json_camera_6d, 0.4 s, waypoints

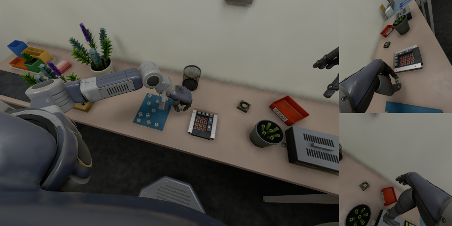R 443 -100 415, 0 52 86, 30 -82 49, 96, tips 15 -12 123, 21 106 124, 4 106 125, -13 107 122, -28 104 102. L 53 -16 643, 0 52 86, -99 12 -8, 4, tips 15 -33 125, 15 -60 126, 6 -44 70, -10 -40 62, -21 -39 56. Base. Head 17 59. Camera 1468, 0 -52 -86
{"right": {"position": [0.443, -0.100, 0.415], "rotation": [-0.954, -0.256, 0.154, 0.299, -0.816, 0.494], "gripper": 0.096, "thumb": [0.015, -0.012, 0.123], "index": [0.021, 0.106, 0.124], "middle": [0.004, 0.106, 0.125], "ring": [-0.013, 0.107, 0.122], "little": [-0.028, 0.104, 0.102]}, "left": {"position": [0.053, -0.016, 0.643], "rotation": [0.141, 0.848, -0.512, -0.990, 0.119, -0.076], "gripper": 0.004, "thumb": [0.015, -0.033, 0.125], "index": [0.015, -0.060, 0.126], "middle": [0.006, -0.044, 0.070], "ring": [-0.010, -0.040, 0.062], "little": [-0.021, -0.039, 0.056]}, "base": [0.000, 0.000, 0.000], "head": [0.303, 1.026]}

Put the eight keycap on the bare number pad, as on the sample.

{"right": {"position": [0.443, -0.100, 0.414], "rotation": [-0.954, -0.256, 0.154, 0.299, -0.817, 0.493], "gripper": 0.096, "thumb": [0.015, -0.012, 0.123], "index": [0.021, 0.106, 0.124], "middle": [0.004, 0.106, 0.125], "ring": [-0.013, 0.107, 0.122], "little": [-0.028, 0.104, 0.102]}, "left": {"position": [0.141, 0.000, 0.641], "rotation": [-0.218, 0.834, -0.507, -0.976, -0.184, 0.117], "gripper": 0.000, "thumb": [0.015, -0.040, 0.123], "index": [0.016, -0.054, 0.124], "middle": [0.006, -0.044, 0.071], "ring": [-0.010, -0.040, 0.062], "little": [-0.021, -0.039, 0.056]}, "base": [0.000, 0.000, 0.000], "head": [0.302, 1.025]}
